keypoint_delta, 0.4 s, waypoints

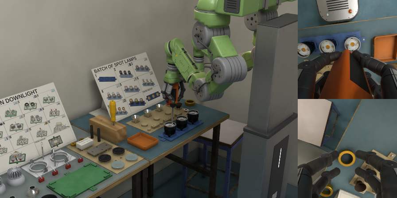R 274 879 2235, 0 100 0, -21 0 -98, 28, tips 18 -22 147, 18 22 146, -18 22 146, -18 -22 146. L 117 798 1873, 0 100 3, -77 1 -64, 18, tips 21 15 144, 18 -19 145, -18 -17 145, -18 17 145. Base. Camera 995, 0 39 92, 100 0 0

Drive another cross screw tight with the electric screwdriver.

R501500499501499505499499496t500500500i500500500m500500500r500500500 L502518499511500509489500491t497467480i502548466m500544468r500454467 B500500500
